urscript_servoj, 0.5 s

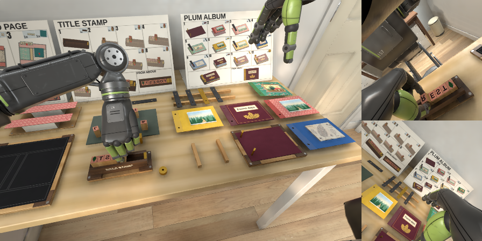R joints 99 59 -43 104 -99 115 -143, 420 -327 278, 0 0 -100, 100 0 0, 96, tips 15 -12 123, 21 106 124, 4 106 125, -13 107 122, -28 104 102. L joints 99 14 -93 78 133 -109 -114, 391 46 63, -2 1 -100, 100 -8 -2, 7, tips 16 -31 124, 16 -60 125, 7 -45 62, -10 -42 56, -22 -42 51. Torso joints 261. Base. Camera 102 -25 416, 70 -21 -68, -28 -96 0
servoj([1.7329, 1.0357, -0.7438, 1.8192, -1.7226, 2.0123, -2.4926]) # right
rq_move(0) # right
set_thumb([0.015, -0.012, 0.123]) # right
set_index([0.021, 0.106, 0.124]) # right
set_middle([0.004, 0.106, 0.125]) # right
set_ring([-0.013, 0.107, 0.122]) # right
set_little([-0.028, 0.104, 0.102]) # right
servoj([1.7280, 0.2465, -1.6188, 1.3643, 2.3158, -1.9104, -1.9933]) # left
rq_move(236) # left
set_thumb([0.016, -0.031, 0.124]) # left
set_index([0.016, -0.060, 0.125]) # left
set_middle([0.007, -0.045, 0.062]) # left
set_ring([-0.010, -0.042, 0.056]) # left
set_little([-0.022, -0.042, 0.051]) # left
set_torso([0.261])
set_base([0.000, 0.000, 0.0000])

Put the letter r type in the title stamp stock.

servoj([1.7110, 0.2546, -1.6227, 1.3743, 2.2984, -1.8999, -1.9994]) # left
rq_move(255) # left
set_thumb([0.018, -0.048, 0.119]) # left
set_index([0.018, -0.043, 0.119]) # left
set_little([-0.021, -0.041, 0.051]) # left
set_base([0.000, 0.000, -0.0002])
